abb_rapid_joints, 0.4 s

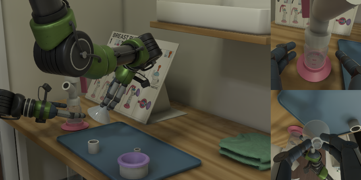R joints -5 13 74 54 -69 141, 538 -28 919, -26 46 -85, -73 -67 -14, 17, tips 0 -17 145, 12 17 146, -12 17 147. L joints 2 -10 69 98 -49 -17, 536 134 855, 94 -11 -31, -12 -99 -1, 86, tips 0 52 145, 12 -51 146, -12 -51 146. Torso joints 763. Base. Camera -460 -938 1334, 75 60 -27, 62 -79 -2
T_ROB_R: MoveAbsJ [-5.3,13.5,74.5,54.0,-68.8,140.6], vmax, fine, tool0;
T_ROB_R: g_MoveTo 16.7;
T_ROB_R: Set_thumb [0.0,-16.7,145.0];
T_ROB_R: Set_index [11.5,17.1,146.4];
T_ROB_R: Set_middle [-11.5,17.2,146.9];
T_ROB_L: MoveAbsJ [2.0,-9.6,69.4,98.1,-48.9,-16.7], vmax, fine, tool0;
T_ROB_L: g_MoveTo 86.1;
T_ROB_L: Set_thumb [0.0,52.2,145.0];
T_ROB_L: Set_index [11.5,-51.0,146.4];
T_ROB_L: Set_middle [-11.5,-50.9,146.4];
Set_torso [763.4];
Set_base [0.0,0.0,0.0];

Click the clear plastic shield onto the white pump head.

T_ROB_R: MoveAbsJ [2.5,15.9,66.8,71.5,-83.2,151.0], vmax, fine, tool0;
T_ROB_R: g_MoveTo 2.2;
T_ROB_R: Set_thumb [0.0,-6.7,141.0];
T_ROB_R: Set_index [11.5,8.1,143.4];
T_ROB_R: Set_middle [-11.5,6.2,142.9];
T_ROB_L: MoveAbsJ [6.2,-19.0,81.2,99.6,-66.3,-12.6], vmax, fine, tool0;
T_ROB_L: g_MoveTo 91.4;
T_ROB_L: Set_thumb [0.0,54.8,144.8];
T_ROB_L: Set_index [11.5,-54.2,146.1];
T_ROB_L: Set_middle [-11.5,-53.9,146.1];
